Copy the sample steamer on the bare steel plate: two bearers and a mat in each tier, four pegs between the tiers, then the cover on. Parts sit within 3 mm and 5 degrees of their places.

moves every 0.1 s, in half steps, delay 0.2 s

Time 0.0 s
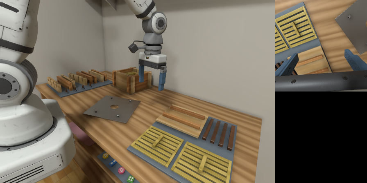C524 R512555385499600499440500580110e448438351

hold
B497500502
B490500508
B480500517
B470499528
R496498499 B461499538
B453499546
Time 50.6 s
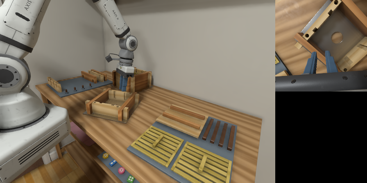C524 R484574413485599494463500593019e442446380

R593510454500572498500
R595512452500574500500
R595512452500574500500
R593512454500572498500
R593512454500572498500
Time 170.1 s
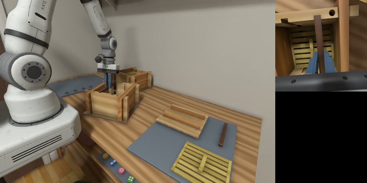C524 R458576430495599485405500531013e432441394

R500540500
R500534498
R500526498
hold
R500504500
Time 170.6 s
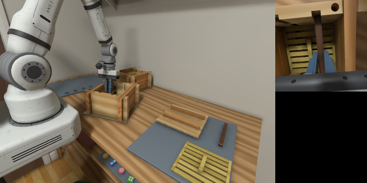C524 R458584430495599485405500531013e437445400

hold
hold
R500504500500500500510
R500504500500500500508
hold
hold
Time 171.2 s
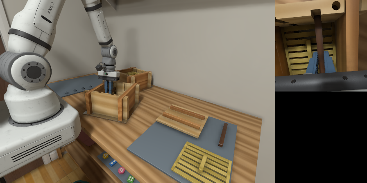C524 R458586430495599485405500531015e437445401

hold
hold
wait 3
R500468500
R500434500
R506402497
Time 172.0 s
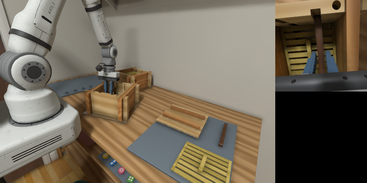C524 R458586430495599485405500531021e436445400

R519390491
R552400481500502500500
R582424467
R607454458500506500500
R619480454498508500500
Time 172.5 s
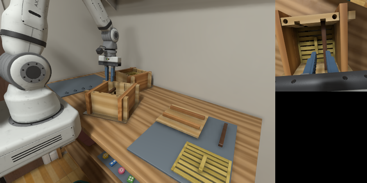C524 R465561427495599485405500532021e429436383

R623500452498508500500
R623512452498508500500
R621522450500510498500
R619526450500510498500
R619530452500508498500
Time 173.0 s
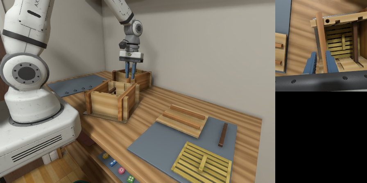C524 R493558417493599486407499538021e440439382

R621534452500508498500
R619536452500508500500
R619538452498508500500
R617540453498508498500
R617542453500508498500
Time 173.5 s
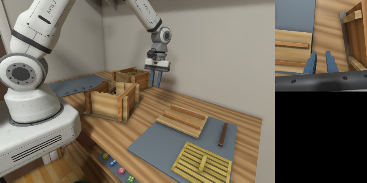C524 R523566404492599487411499545021e461449382

R617540453500510498500
R617542453500510498500
R617542455500508498500
R617542453500508498500
R617542453500508498500
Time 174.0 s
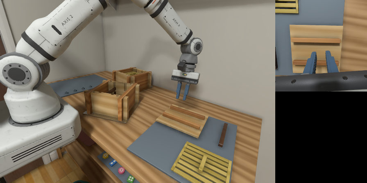C524 R553575393491599487415499552021e483466379

R613540455500508498500
R600536461500508498500
R584530465500506498500
R565522473500504498500
R548516480500504498500
